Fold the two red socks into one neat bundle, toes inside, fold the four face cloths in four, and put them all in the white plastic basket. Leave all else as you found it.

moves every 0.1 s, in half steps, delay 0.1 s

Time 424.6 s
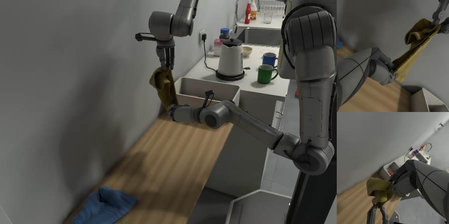C533 R489606501501600500510500599000t518547632i526564636m506561635r489556631e539516534 L500650493483536592598500518000t518454632i525440635m505442634r489444631e608648408

Rt503525487 Lt503473486m500509496r500501500
Rt503525487 Lt503473486r500501500
Rt503525487 Lt503473486
Rt503525487 Lt503473486i495517493
Rt503525487 Lt503473486
R504498505t503525487 L502498501t503473486r500501500
R507502508500496500500t503525487 L499496497498502499500t503472486
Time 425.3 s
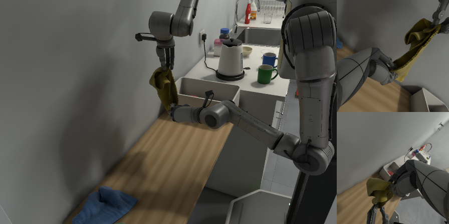C533 R489606501501600500510500599000t518547632i526564636m506561635r489556631e539516534 L500650493483536592598500518000t518454632i527442635m505443634r489446631e608648408

R508504514500490500500t503525487 L498494492498504499500t503472486m500509496
R510508519499482502500t503525487 L494492485496506500500t503472486e462498456
R512512525499478502500t503525487 L492488482494508499500t503472486e451496444
R514514528500474500500t503525487 L491486479491510500500t503472486m501509496e446492441
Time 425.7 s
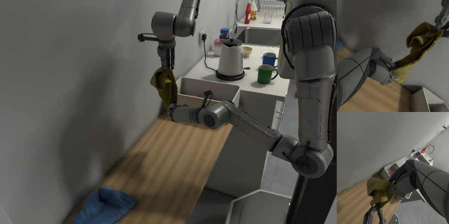C533 R490607503500600500503500600000t518547632i526564636m506561635r489556631e539515537 L499649491486537592599500515000t518454633i527442635m505443635r489447631e605648403

R514516528500474500500t503525487 L491486479489510499500t503472486e447490443
R515518527500472500500t503525487 L491484479489510499500t503472486
R513520526500472500500t503525487 L491484479487510499500t503472486r500501500
R514520521499472502500t503525487e505498528 L488482480487512499500t503472486i494517493
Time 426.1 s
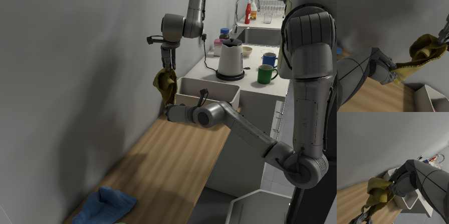C533 R493611509500600500481500598000t518547632i525564636m506561635r489556631e541514546 L497647486493545589600500508000t518454633i527442635m507443635r489447631e591645388

R511518517499472502500t503525487 L489480483487512499500t503472486
R510518515500472500500t503525487 L489480483487512499500t503472486i495518492m499510495e432470445
R508522514500472500500t503525487 L490478481484512500500t503472485e429462443
R509524512500472500500t503525487 L489476483483512502500t503471485e427460446
